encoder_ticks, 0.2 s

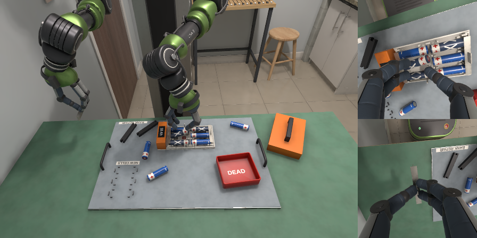R joints -5 -7 106 -35 -100 -91, 415 -241 150, 0 9 -100, -1 100 9, 0, tips 0 -8 145, 12 6 146, -12 7 146. L joints -26 3 83 -31 -92 -82, 437 86 72, -9 -12 -99, 32 94 -14, 23, tips 0 21 146, 12 -20 147, -12 -20 147. Torso joints 820. Base. Camera 923 120 574, -71 -6 -70, -3 100 -6
1988,1965,3255,1644,912,1012,0,0,-8,145,12,6,146,-12,7,146,1747,2079,2988,1690,1001,1110,23,0,21,146,12,-20,147,-12,-20,147,820,0,0,2048

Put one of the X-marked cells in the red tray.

1988,1964,3255,1644,912,1012,0,0,-2,142,12,1,144,-12,1,144,1734,2093,2961,1673,1105,870,24,0,21,146,12,-20,147,-12,-20,147,820,0,0,2048
